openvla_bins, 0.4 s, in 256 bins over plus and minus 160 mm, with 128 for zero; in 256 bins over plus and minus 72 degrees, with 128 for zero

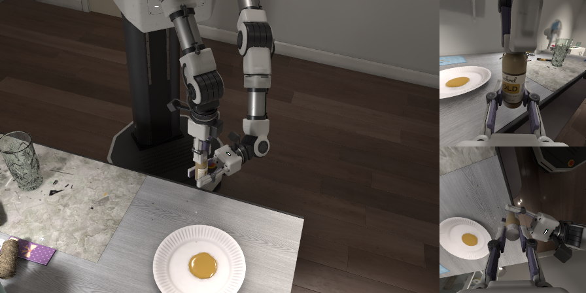R -47 18 1082, -7 70 71, 50 -59 63, 26. L -63 84 1137, -79 40 -47, -62 -59 52, 31. Camera 939, 7 -70 -71

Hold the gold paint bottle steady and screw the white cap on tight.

128 128 128 123 184 185 0 128 128 128 128 128 128 0
